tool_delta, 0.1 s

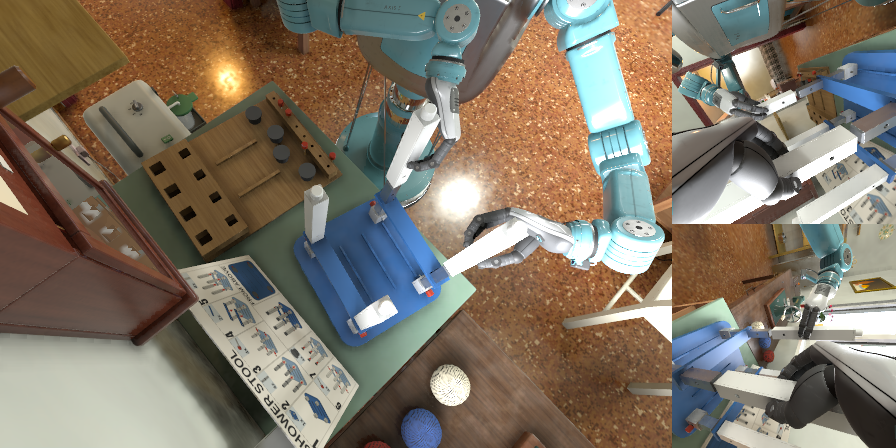R 181 616 347, -55 76 -33, 51 -1 -86, 26, tips 15 26 124, 20 66 125, 4 67 125. L 289 619 162, -81 37 -45, 48 0 -87, 26, tips 15 -27 124, 20 -67 125, 3 -68 125. Base. Camera 1732, 7 95 32, 100 -7 0

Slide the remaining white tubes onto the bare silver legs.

R503501503500500500485t502525492i499483495m500492497 L504500501500500500485t501478493i500515496m500508497
